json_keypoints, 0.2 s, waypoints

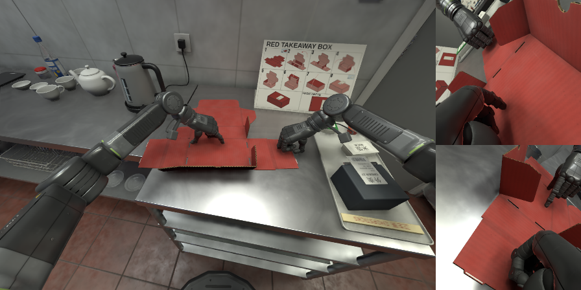R 561 -260 796, 1 0 -100, 0 100 0, 7, tips 16 17 106, 19 35 73, 6 44 74, -10 40 66, -21 39 60. L 605 39 812, 19 -5 -98, 1 100 -4, 76, tips 15 18 119, 15 -101 125, 6 -44 75, -10 -40 66, -22 -39 60. Base. Head 0 38. Camera 150 0 1276, 69 1 -73, 1 -100 0
{"right": {"points": [560.1, -259.4, 915.8, 561.0, -273.4, 795.8, 561.1, -245.9, 795.8], "thumb": [15.6, 16.9, 106.5], "index": [19.4, 35.1, 72.6], "middle": [6.2, 43.6, 74.3], "ring": [-9.7, 40.2, 66.2], "little": [-21.2, 39.3, 59.9]}, "left": {"points": [582.2, 44.2, 929.7, 605.7, 86.5, 809.9, 604.6, -9.0, 814.1], "thumb": [15.1, 18.0, 118.8], "index": [15.3, -101.5, 124.6], "middle": [6.0, -43.8, 74.5], "ring": [-10.4, -40.2, 66.1], "little": [-21.6, -38.6, 60.3]}, "base": [0.0, 0.0, 0.000], "head": [0.006, 0.665]}

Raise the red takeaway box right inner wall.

{"right": {"points": [560.4, -249.1, 909.0, 560.4, -263.0, 788.9, 560.4, -234.2, 789.0], "thumb": [15.8, 16.7, 106.6], "index": [19.4, 35.1, 72.5], "middle": [6.2, 43.6, 74.4], "ring": [-9.7, 40.2, 65.5], "little": [-20.9, 39.3, 59.1]}, "left": {"points": [583.0, 42.0, 913.7, 604.5, 81.6, 795.5, 603.7, 1.2, 795.7], "thumb": [17.7, 15.7, 120.2], "index": [18.7, -91.4, 127.2], "middle": [6.5, -43.8, 74.8], "ring": [-10.4, -40.2, 66.9], "little": [-20.9, -38.6, 60.6]}, "base": [-0.1, 0.1, 0.001]}
